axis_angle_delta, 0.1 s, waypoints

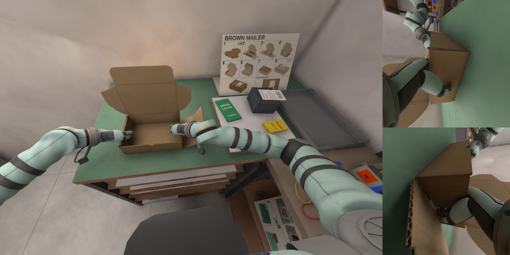R 507 -14 21, 63 -5 -77, 20 98 9, 5, tips 9 27 103, 17 43 103, 1 46 105. L 497 210 29, 60 -17 -78, 6 98 -17, 4, tips 7 -33 102, 17 -49 104, 3 -51 104. Base. Head -8 44. Camera 157 -11 503, 59 -10 -80, -14 -99 2

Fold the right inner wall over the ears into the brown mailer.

right position: -0.8 -0.4 1.7; rotation: 0.06 -1.00 -0.04 0.3; gripper: 4.4; thumb: 0.3 -1.9 0.1; index: 0.0 2.4 0.2; middle: 0.1 2.1 0.0
left position: 0.0 0.0 -0.8; rotation: 0.82 -0.06 -0.57 0.5; gripper: 0.1; thumb: 0.6 -1.1 -0.3; index: 0.0 0.8 -0.3; middle: 0.0 0.3 -0.1
base: 0.0 0.0 0.0
head: 0.1 0.0
